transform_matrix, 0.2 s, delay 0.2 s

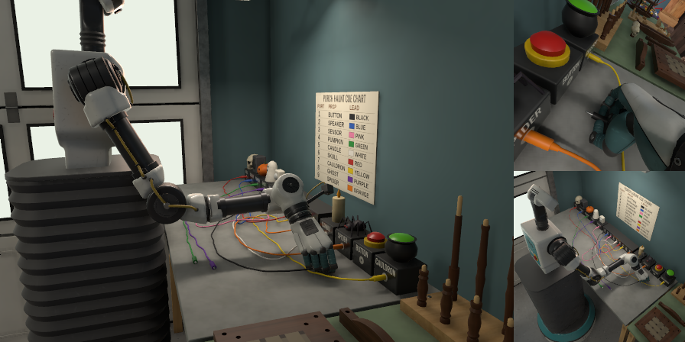R 529 -394 -7, 24 0 -97, 0 -100 0, 0, tips 18 35 104, 19 57 104, 7 44 70, -10 40 62, -21 40 56. Base. Camera 117 -1198 419, 28 94 -19, 96 -29 -2
matrix: 0.971 -0.001 0.240 0.529 -0.002 -1.000 0.001 -0.394 0.240 -0.001 -0.971 -0.007; gripper: 0.000; thumb: 0.018 0.035 0.104; index: 0.019 0.057 0.104; middle: 0.007 0.044 0.070; ring: -0.010 0.040 0.062; little: -0.021 0.040 0.056
base: 0.000 0.000 0.000

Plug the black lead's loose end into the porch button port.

matrix: 0.971 -0.001 0.240 0.529 -0.001 -1.000 -0.001 -0.394 0.240 0.001 -0.971 -0.008; gripper: 0.006; thumb: 0.017 0.034 0.105; index: 0.018 0.059 0.107; middle: 0.007 0.044 0.073; ring: -0.010 0.041 0.065; little: -0.021 0.039 0.059
